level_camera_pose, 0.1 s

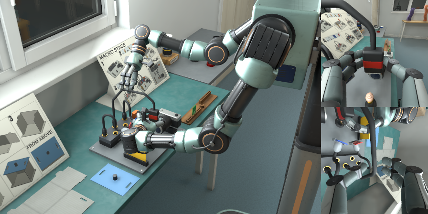R -134 762 1302, -26 71 -65, -26 -71 -66, 30, tips 0 -24 146, 12 23 146, -12 23 147. L -26 857 1245, 32 18 93, 94 5 -33, 34, tips 0 23 145, 12 -29 146, -12 -27 147. Base. Camera 1744, 0 55 84, 100 0 0
R466691575474571435474429434030t500500500i500500500m500500500 L493714561532518593594505467034t500500500i500500500m500500500 B500500500

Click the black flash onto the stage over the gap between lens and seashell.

R466691575474571435474429434024t500505500i500496500m500494499 L493714561532518593594505467019t500477491i500513497m500529489
